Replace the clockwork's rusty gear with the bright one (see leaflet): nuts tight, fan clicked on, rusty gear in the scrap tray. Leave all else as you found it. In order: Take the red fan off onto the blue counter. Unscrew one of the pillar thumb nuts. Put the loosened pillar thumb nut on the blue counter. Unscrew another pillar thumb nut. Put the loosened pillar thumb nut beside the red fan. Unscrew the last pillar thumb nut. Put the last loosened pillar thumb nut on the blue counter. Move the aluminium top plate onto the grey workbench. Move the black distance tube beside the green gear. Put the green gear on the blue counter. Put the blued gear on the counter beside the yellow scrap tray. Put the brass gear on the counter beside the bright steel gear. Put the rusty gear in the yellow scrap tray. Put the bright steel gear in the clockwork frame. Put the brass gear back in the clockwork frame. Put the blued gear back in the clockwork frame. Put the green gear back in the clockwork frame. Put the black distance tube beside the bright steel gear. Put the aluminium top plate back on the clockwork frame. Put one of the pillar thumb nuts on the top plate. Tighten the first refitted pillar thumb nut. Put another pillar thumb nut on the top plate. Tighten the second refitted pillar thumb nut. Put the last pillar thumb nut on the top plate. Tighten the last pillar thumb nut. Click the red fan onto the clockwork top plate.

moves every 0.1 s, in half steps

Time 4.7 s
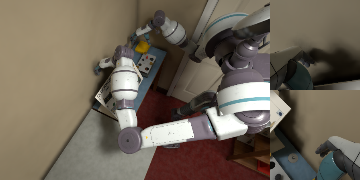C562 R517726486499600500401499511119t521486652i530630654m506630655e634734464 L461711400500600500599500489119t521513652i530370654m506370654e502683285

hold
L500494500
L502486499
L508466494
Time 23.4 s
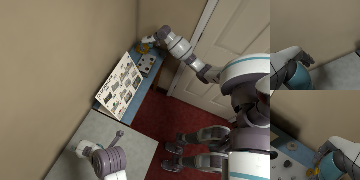C562 R528745484498600501409498542031t521531654i530587656m506578652e638729411 L457686272500600500596500472119t521514652i530370654m506370654e517647154

Rt501462498i493536496m502480449
Rt501472496i495525495
Rm501499484
Rm501500494
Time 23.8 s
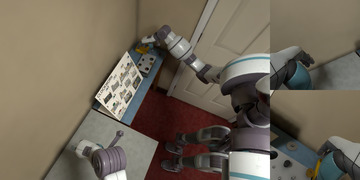C562 R528745484498600501409498542081t522490653i522628653m508554598e638729411 L457686272500600500596500472119t521514652i530370654m506370654e517647154

Rm500501495
Rt500501500i500493502
Rt500504501i500489502
Rt500507501i500488501
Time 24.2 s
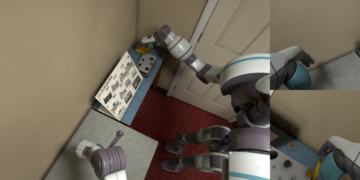C562 R528745484498600501409498542079t522489652i522622655m508554593e638729411 L457686272500600500596500472119t521514652i530370654m506370654e517647154

Rt500509501i500490500
Rt500510500i500491500
Rt499510500i499491500
Rt499510500i499490500
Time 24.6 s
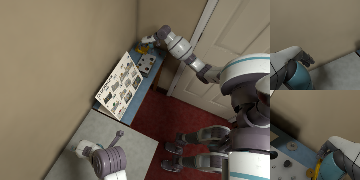C562 R528745484498600501409498542062t522500653i522611655m508554593e638729411 L457686272500600500596500472119t521514652i530370654m506370654e517647154

Rt500511500i500490500
Rt500511500i500489500
Rt500510500i500489500
Rt500510500i501489500
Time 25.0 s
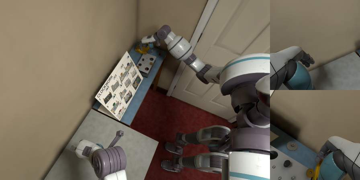C562 R528745484498600501409498542040t521514653i521596655m508554593e638729411 L457686272500600500596500472119t521514652i530370654m506370654e517647154

Rt500510500i501489500
Rt500510500i501493500
Rt500510500i500494500
Rt500510500i500496500
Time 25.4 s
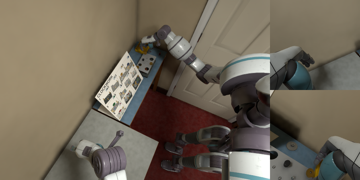C562 R528745484498600501409498542023t521526653i523585655m508554593e638729411 L457686272500600500596500472119t521514652i530370654m506370654e517647154

Rt501502499i501495499
Rt500500499i500498500
Rt500502500
Rt500502500i500499500
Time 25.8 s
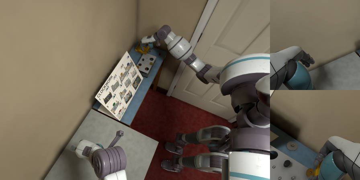C562 R528745484498600501409498542018t521530653i523582655m508554593e638729411 L457686272500600500596500472119t521514652i530370654m506370654e517647154

Rt500509499i501491498m500500497
Rt500501500i500500499m501500500
Rt500501500i500499500m500500501
Ri499505501m500500502
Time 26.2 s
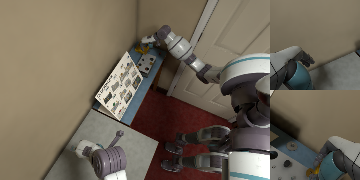C562 R528745484498600501409498542011t521535653i523579654m509554592e638729411 L457686272500600500596500472119t521514652i530370654m506370654e517647154

hold
hold
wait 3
R502510499
R502522499
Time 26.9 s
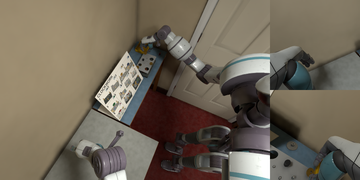C562 R528747484498600501409498542013t521535653i523582655m508554593e638729411 L457686272500600500596500472119t521514652i530370654m506370654e517647154

R502524499
R500516500
R500508500
R500504500
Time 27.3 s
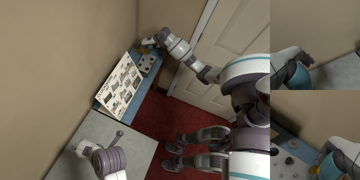C562 R528750484498600501409498542013t521535653i523582655m508554593e639730410 L457686272500600500596500472119t521514652i530370654m506370654e517647154

hold
hold
R507498476499500494500
R516498453497500490500
R528498458e520510482
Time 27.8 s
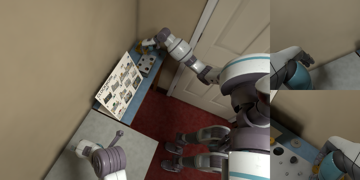C562 R530749480501600500409501542015t521535653i522586655m508554593e641731409 L457686272500600500596500472119t521514652i530370654m506370654e517647154

R535500477498500496500i501495500e525508482
R539502504i501494499
R532498530i500495499
R520500546
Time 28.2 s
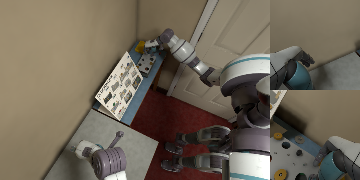C562 R537749478503600499409503542011t521534653i524578654m508554593e645731407 L457686271500600500596500472119t521514652i530370654m506370654e517647154

R501500549
R480502538i499504501
R467500520i499504501
R463498495i499504501
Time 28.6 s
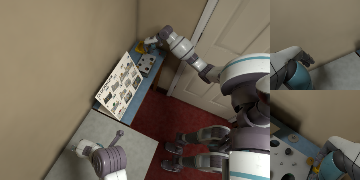C562 R534749486503600499409503542012t521534653i523579654m508554593e641728412 L457686272500600500596500472119t521514652i530370654m506370654e517647154

R467500472i499504501
R481500456i499502500
R500500453
R519500463i500496499
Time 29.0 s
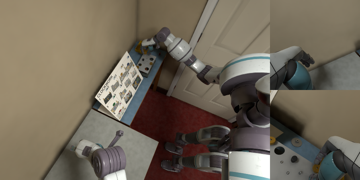C562 R530749479503600499409503542016t521535653i522588656m509554593e640730409 L457686272500600500596500472119t521514652i530370654m506370654e517647154

R533500480i501493499
R539502504i501492499
R535500527i500492499
R523500547i499494498e499492512
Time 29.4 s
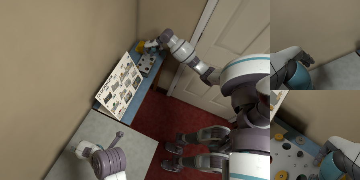C562 R536749478502600499409503541011t521534653i525578654m508554593e646731407 L457686271500600500596500472119t521514652i530370654m506370654e517647154

R506500554i498500500
R483504541i498504500
R469502519i498504501
R467498493i498505501
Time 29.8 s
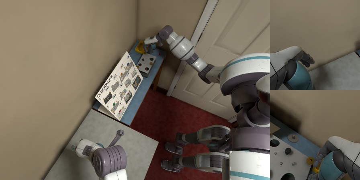C562 R535750486503600499409503542011t521534653i523578654m508554593e641729411 L458686272500600500596500472119t521514652i530370654m506370654e517647154

R471498475501500502500
R475500479504500507500i499502500
R481500494505500509500
R490500503504500507500i500497499
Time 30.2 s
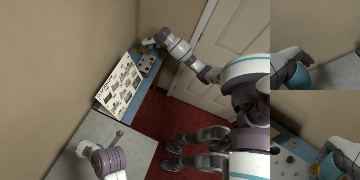C562 R529749484499600501409499542014t521535653i523584655m508554593e639730410 L457686272500600500596500472119t521514652i530370654m506370654e517647154

hold
Ri500499500
hold
R500500500
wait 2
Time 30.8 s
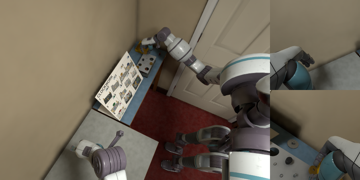C562 R528749484498600501409497542013t521534653i523582655m508554593e639730409 L457686272500600500596500472119t521514652i530370654m506370654e517647154

R507500476497500495500
R517500455495500491500
R526500459496500493500
R534500479i501495499
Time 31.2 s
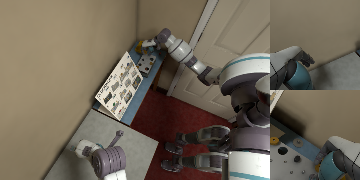C562 R531749477502600499409502542015t521534653i522586656m508554593e642731407 L457686272500600500596500472119t521514652i530370654m506370654e517647154

R538500507i501494499
R534500530i500495499
R520500546i499497499
R502500551i498502501
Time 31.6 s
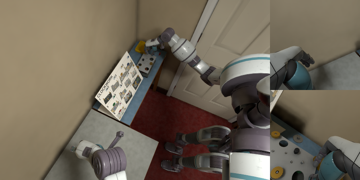C562 R538749481502600499409502542010t521534653i524576653m508554593e646730408 L458686271500600500596500472119t521514652i530370654m506370654e517647154

R482502539i498505501
R468502521i498507502
R463500495
R466498475i499505501e477510492
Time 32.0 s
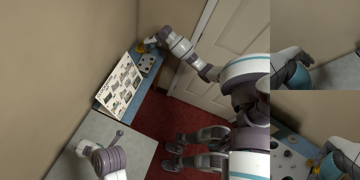C562 R533749486502600499409503542013t521535653i523582655m508554593e641728412 L457686272500600500596500472119t521514652i530370654m506370654e517647154

R480500458i499502500e491516480
R499500451e509516475
R519500463i500495499
R533500480i501493498
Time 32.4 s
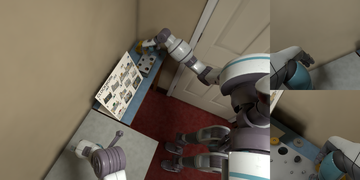C562 R531749477502600499409502542016t521534653i522587656m509554593e642731407 L457686272500600500596500472119t521514652i530370654m506370654e517647154

R538502507i501493498
R534500530i500494499
R521500548
R502502551i498503501
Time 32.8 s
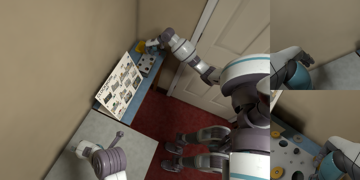C562 R537749480502600499409502542010t521534653i524576653m508554593e646730408 L457686271500600500596500472119t521514652i530370654m506370654e517647154

R481502537i498505501
R467502520i498507501
R463500495i498506501
R468498474i498506501
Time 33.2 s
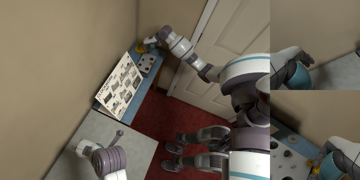C562 R533749486502600499409503542012t521535653i523580654m508554593e641728412 L457686272500600500596500472119t521514652i530370654m506370654e517647154

R482498458
R500500453
R519500463i500495499
R533500480i500494499e525510482
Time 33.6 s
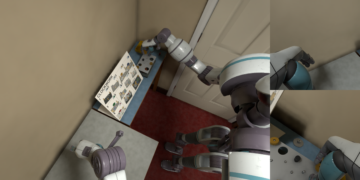C562 R531749477502600499409502542016t521535653i522588656m509554593e642731408 L457686272500600500596500472119t521514652i530370654m506370654e517647154

R537500505i500492499e522502490
R534500530i500492499e516494505
R522498550i499493499e503486519
R506502554i498502500
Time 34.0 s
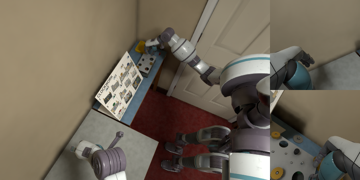C562 R537749481502600499409502542010t521534653i524575654m508554593e646730408 L457686271500600500596500472119t521514652i530370654m506370654e517647154

R482502539i498505501
R467502520i498506501
R463500495i499505501
R467500472i499505501
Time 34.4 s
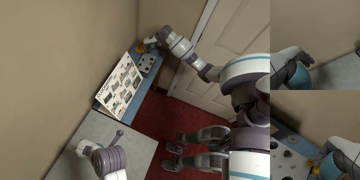C562 R534749486502600499409503542011t521535653i523579654m508554593e641728412 L457686272500600500596500472119t521514652i530370654m506370654e517647154

R481498456i499503500
R500500453
R519500463i500495499
R533500480i500493499
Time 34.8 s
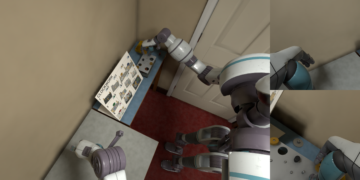C562 R531749478502600499409502542016t521535653i522588656m509554593e642731408 L457686272500600500596500472119t521514652i530370654m506370654e517647154

R539500504i501492499
R535500527i500494499
R520500546
R500502547i499502500
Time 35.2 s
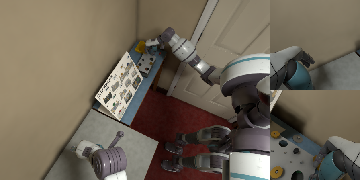C562 R538749481502600499409502542010t521534653i524576654m509554593e646730409 L458686272500600500596500472119t521514652i530370654m506370654e517647154

R481502537i499505501e472492520
R467500520i498506501e466496513
R463498495i499504501e471500504
R468498474i499503500
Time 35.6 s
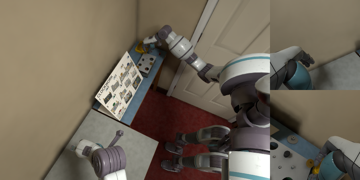C562 R532749486502600499409503542013t521535653i523582655m509554593e640728412 L457686272500600500596500472119t521514652i530370654m506370654e517647154

R485500458
R502500453
R520500465i500496500
R534500482i500495500
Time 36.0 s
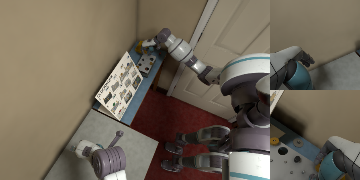C562 R531749477502600499409502542015t521535653i522586655m509554593e642731408 L457686272500600500596500472119t521514652i530370654m506370654e517647154

R537502505i500495499
R536502529i500495499
R520500546
R500502547i499503501
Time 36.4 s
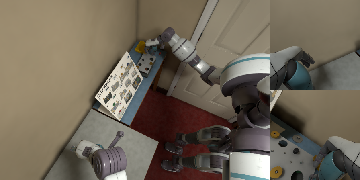C562 R537749480502600499409502542011t521534653i524577654m509554593e646730409 L457686271500600500596500472119t521514652i530370654m506370654e517647154

R481502537i499505501
R469502519i499506501
R467498493i499503500
R473498476
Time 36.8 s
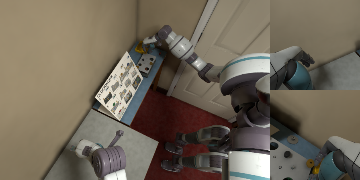C562 R532749486502600499409503542014t521534653i523583655m509554593e641728412 L457686272500600500596500472119t521514652i530370654m506370654e517647154

R479498482503500505500
R483498498505500509500e492514484
R489502506504500507500i500497500
R496506505i500499500
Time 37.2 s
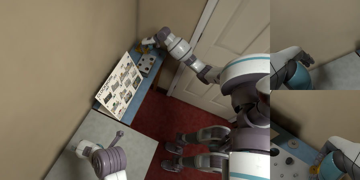C562 R528749484498600501409498542013t521535653i523583655m509554593e639730410 L457686272500600500596500472119t521514652i530370654m506370654e517647154

hold
hold
hold
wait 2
Rt500502500i501497500
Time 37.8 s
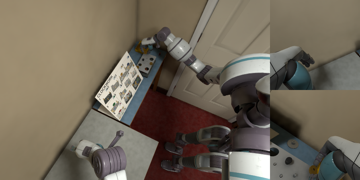C562 R528749484498600501409498542013t521534653i523582655m509554593e639730410 L457686272500600500596500472119t521514652i530370654m506370654e517647154

Rt500503500i501495500
hold
Rt500503500i500495500
Rt500499500i500499499
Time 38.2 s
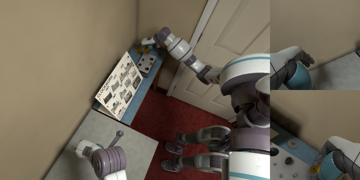C562 R528749484498600501409498542009t522537653i524577655m508554593e639730410 L457686272500600500596500472119t521514652i530370654m506370654e517647154

Rt500503499i500495498m500500498
Rt500508498i501492497m500499496
Rt501511497i502490497
Rm500500496
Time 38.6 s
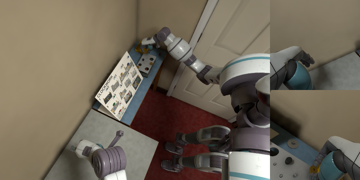C562 R528749484498600501409498542007t521538652i524576654m509554589e639730410 L457686272500600500596500472119t521514652i530370654m506370654e517647154

Ri501491498m500500496
Rt501509498m500500496
Rm500500496
hold
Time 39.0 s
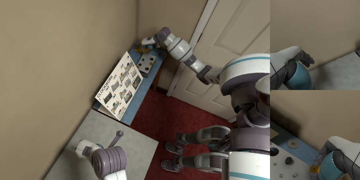C562 R528749484498600501409498542007t521538652i524576654m509554584e639730410 L457686272500600500596500472119t521514652i530370654m506370654e517647154

R500498500m500500496
R500494500
R500494500m500501497
R500496500
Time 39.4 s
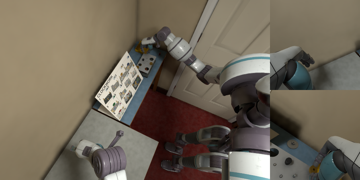C562 R528749484498600501409498542007t521538652i524576654m509555580e639730410 L457686272500600500596500472119t521514652i530370654m506370654e517647154

hold
Rm500501498
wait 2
R500484500
R498472501
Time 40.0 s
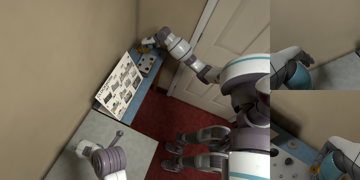C562 R528748484498600501409498542008t521538652i524576654m509556578e639730410 L457686272500600500596500472119t521514652i530370654m506370654e517647154

R485474510501504502500
R469492519500510500500
R444512532500518500500
R430530542500522500500
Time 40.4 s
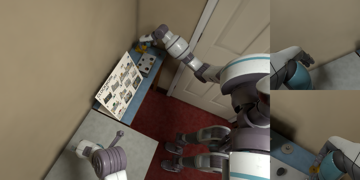C562 R522745488498600501413497549008t521538652i524576654m509556578e632728413 L458686272500600500596500472119t521514652i530370654m506370654e517647154

R430554542500522500500
R441570534502520499500
R461580521503514501500
R479578511504508503500
